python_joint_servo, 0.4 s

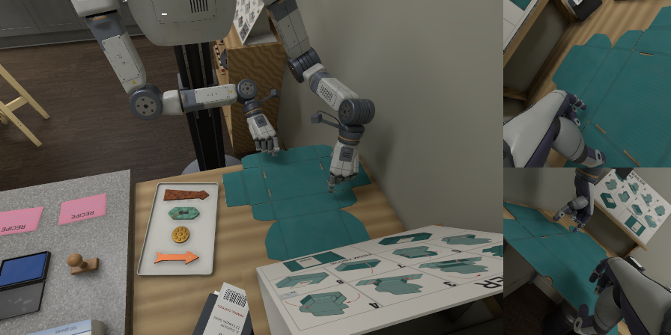R joints 20 -6 -92 84 -36 -81 85, 339 201 22, 33 7 -94, 92 20 34, 26, tips 16 18 106, 16 76 107, 6 44 74, -10 40 66, -21 39 60. L joints 6 26 5 95 37 -78 -29, 497 363 51, -13 11 -98, -89 43 17, 57, tips 15 2 124, 15 -96 126, 6 -44 74, -10 -40 66, -21 -39 59. Torso joints 886. Base. Camera 899 -7 747, -57 15 -81, 23 97 2
right.servo_j([0.354, -0.109, -1.609, 1.468, -0.631, -1.420, 1.481])
right.gripper.move(0.026)
right.move_thumb(0.016, 0.018, 0.106)
right.move_index(0.016, 0.076, 0.107)
right.move_middle(0.006, 0.044, 0.074)
right.move_ring(-0.010, 0.040, 0.066)
right.move_little(-0.021, 0.039, 0.060)
left.servo_j([0.107, 0.455, 0.096, 1.663, 0.644, -1.364, -0.511])
left.gripper.move(0.057)
left.move_thumb(0.015, 0.002, 0.124)
left.move_index(0.015, -0.096, 0.126)
left.move_middle(0.006, -0.044, 0.074)
left.move_ring(-0.010, -0.040, 0.066)
left.move_little(-0.021, -0.039, 0.059)
torso.move(0.886)
base.move(0.000, 0.000, 0.000)

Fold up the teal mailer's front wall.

right.servo_j([0.355, -0.108, -1.609, 1.467, -0.630, -1.419, 1.481])
right.move_index(0.016, 0.075, 0.108)
right.move_middle(0.006, 0.044, 0.075)
right.move_ring(-0.009, 0.040, 0.066)
left.servo_j([0.134, 0.493, 0.052, 1.607, 0.813, -1.368, -0.741])
left.gripper.move(0.056)
left.move_thumb(0.015, 0.003, 0.124)
left.move_index(0.015, -0.095, 0.126)
left.move_middle(0.006, -0.044, 0.073)
